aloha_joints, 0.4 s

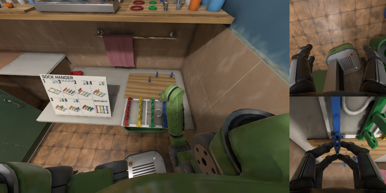R joints 3 -16 31 121 123 134 49, 473 -244 884, 49 -14 -86, 26 97 -1, 11, tips 19 -14 145, 18 13 146, -18 5 142, -18 -5 142. L joints 90 -41 43 96 42 -122 107, 83 440 684, 0 0 -100, 91 -42 0, 126, tips 18 74 147, 18 -74 147, -18 -74 147, -18 74 147. Torso joints 635. Base. Head -12 54. Camera 102 -14 1472, 57 -12 -81, -20 -98 0
[1.564, -0.707, 0.756, 1.668, 0.736, -2.125, 1.874, 1.00, 0.018, 0.074, 0.147, 0.018, -0.074, 0.147, -0.018, -0.074, 0.147, -0.018, 0.074, 0.147, 0.044, -0.282, 0.540, 2.115, 2.155, 2.338, 0.857, 0.08, 0.019, -0.014, 0.145, 0.018, 0.013, 0.146, -0.018, 0.005, 0.142, -0.018, -0.005, 0.142, 0.635, 0.000, 0.000, 0.000, -0.202, 0.949]

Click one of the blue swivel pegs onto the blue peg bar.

[1.561, -0.709, 0.756, 1.669, 0.735, -2.125, 1.877, 1.00, 0.018, 0.074, 0.147, 0.018, -0.074, 0.147, -0.018, -0.074, 0.147, -0.018, 0.074, 0.147, 0.046, -0.280, 0.465, 2.127, 2.224, 2.238, 0.929, 0.00, 0.019, 0.011, 0.132, 0.017, -0.023, 0.124, -0.018, -0.021, 0.125, -0.018, 0.020, 0.126, 0.635, 0.000, 0.000, 0.000, -0.201, 0.949]
